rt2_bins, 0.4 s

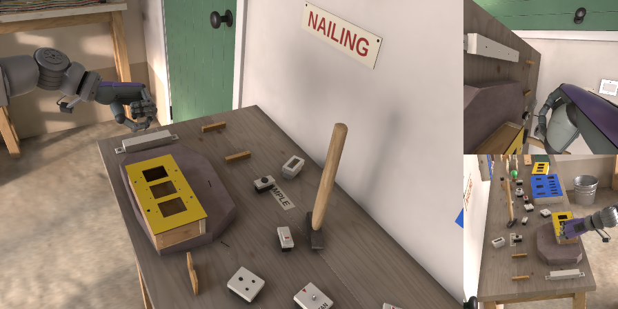R 704 136 131, 32 -74 -60, 92 40 0, 0, tips 16 42 102, 20 52 102, 7 33 76, -8 29 69, -17 30 61. Base. Camera 543 -547 601, 37 69 -62, 89 -45 3

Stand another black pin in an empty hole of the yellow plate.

0 128 128 122 76 111 147 255 128 128 128 128 128 128 128 128 128 128 128 128 128 128 128 128 128 128
